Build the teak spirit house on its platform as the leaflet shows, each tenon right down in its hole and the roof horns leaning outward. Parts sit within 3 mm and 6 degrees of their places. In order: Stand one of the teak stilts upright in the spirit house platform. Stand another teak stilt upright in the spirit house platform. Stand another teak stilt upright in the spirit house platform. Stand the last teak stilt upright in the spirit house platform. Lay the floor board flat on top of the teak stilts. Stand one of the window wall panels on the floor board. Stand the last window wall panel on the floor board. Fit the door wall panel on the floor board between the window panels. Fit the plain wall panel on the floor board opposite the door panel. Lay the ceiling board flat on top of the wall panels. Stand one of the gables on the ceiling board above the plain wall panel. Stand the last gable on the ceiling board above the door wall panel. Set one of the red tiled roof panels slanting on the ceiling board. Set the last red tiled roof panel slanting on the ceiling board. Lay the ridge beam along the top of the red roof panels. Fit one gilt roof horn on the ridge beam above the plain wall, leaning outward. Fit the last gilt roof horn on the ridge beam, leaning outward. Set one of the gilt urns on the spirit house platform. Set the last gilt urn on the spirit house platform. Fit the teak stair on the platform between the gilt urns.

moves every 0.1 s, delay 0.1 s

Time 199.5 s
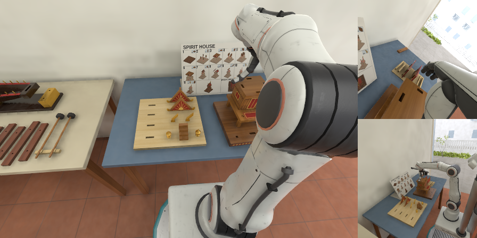C551 R594598390508600500598492516137t521448649i530676657m506677658r483672656l456680615e540531278 E496551

R465485506499483501500m500500499
R459493507499480501500
R462496506499482501500r500501499
R469498505500486501500
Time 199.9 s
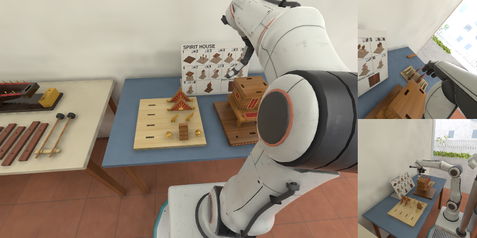C551 R580592393508600500592493539137t521447649i530677656m506677657r483677652l455680615e539530272 E496551

R477499504500491501500l500499502
R487499502500496502500l501498503
Rt500501501l501497504
Rt500503502l501497504
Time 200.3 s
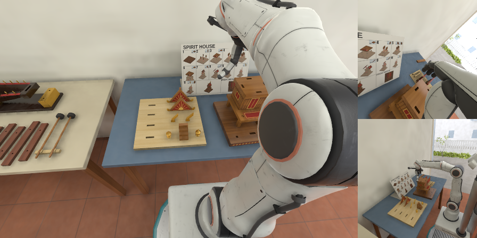C551 R571592395507600500587494550137t521447649i530677656m506677657r483678652l456678617e538530270 E496551

R501500499501500500500t500504503l501497504
Rt500505503l501496504
Rt500505503
Rt500505503
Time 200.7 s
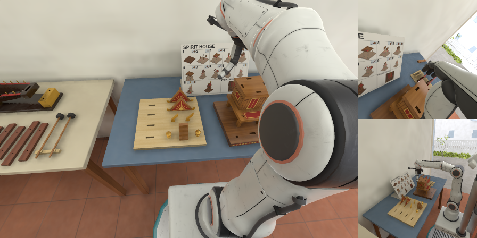C551 R572592395507600501587494550137t521453653i530677656m506677657r483678651l458673624e538530270 E496551

Rt500505504i501497503m500499501r500499501
Rt501510510i502492509m501493507r499479508l501492509
Rt501518516i503480517m502486513r500415501l504450527
Rt500523516i503479515m503484514r502388462l510400508
